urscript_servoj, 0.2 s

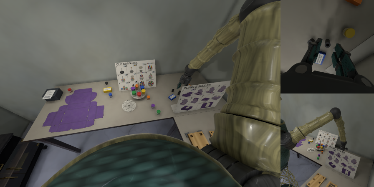R joints 128 29 -11 97 -19 -28 50, 692 -550 96, 0 0 -100, -89 -46 0, 42. Torso joints 716. Base. Camera 126 -16 780, 64 -12 -76, -19 -98 0
servoj([2.2425, 0.5128, -0.1839, 1.6853, -0.3345, -0.4934, 0.8677])
rq_move(159)
set_torso([0.716])
set_base([0.000, 0.000, 0.0000])

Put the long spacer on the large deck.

servoj([2.2287, 0.5172, -0.1812, 1.6798, -0.3344, -0.4858, 0.8644])
